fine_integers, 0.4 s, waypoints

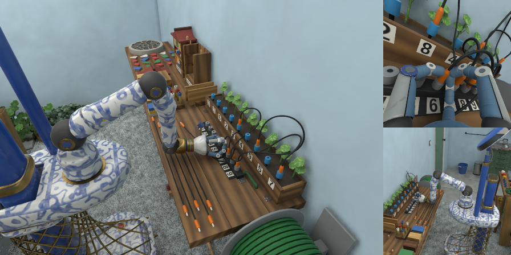R 654 -39 61, 96 -26 -5, -26 -97 2, 6, tips 0 -13 132, 9 7 132, -2 8 131. Base. Camera 278 -726 750, 24 76 -61, 95 -32 -3
65398,-3870,6117,21239,-2610,20228,596,0,-1303,13239,860,733,13167,-237,828,13132,0,0,0

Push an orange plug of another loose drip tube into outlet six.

65539,-4058,6159,21176,-2654,20305,0,0,-701,12641,215,135,12366,-76,383,12337,13,-17,3
